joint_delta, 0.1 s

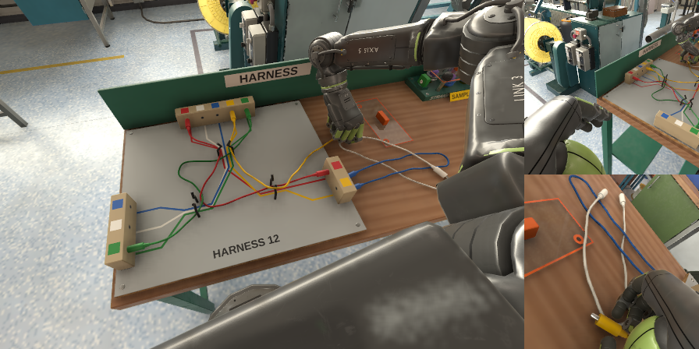R joints 101 50 -125 79 -69 101 9, 411 -392 2, 0 3 -100, -98 -22 -1, 11, tips 17 29 106, 17 66 108, 6 43 75, -10 40 66, -22 39 59. L joints -34 109 31 60 160 -96 -42, 395 457 257, -34 -51 -79, -77 64 -8, 96, tips 15 12 123, 21 -106 124, 4 -106 125, -13 -107 122, -28 -104 102. Torso joints 410. Base. Head -23 57. Camera 87 -26 486, 51 -21 -84, -39 -92 0

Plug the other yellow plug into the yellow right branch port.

R500500500500500500500496t500503500i501496500m500500500r500500499l500500500 B500500500 E500500
